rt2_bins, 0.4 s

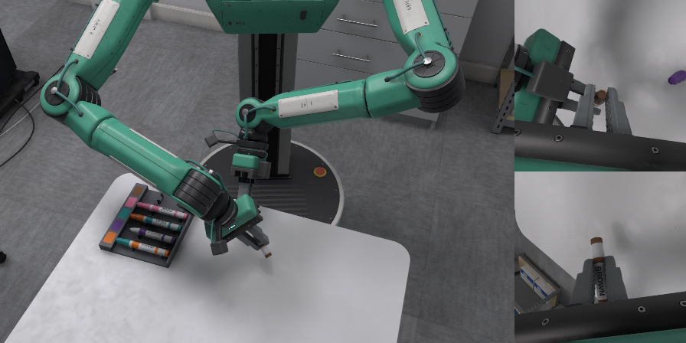R 598 -41 78, -2 57 -82, 20 -81 -56, 13. L 541 -76 111, 72 -16 -67, -63 25 -74, 14. Base. Camera 1247 -63 1026, -67 2 -74, 2 100 0

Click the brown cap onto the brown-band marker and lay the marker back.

0 128 128 128 128 128 128 255 128 128 128 128 128 128 183 128 128 128
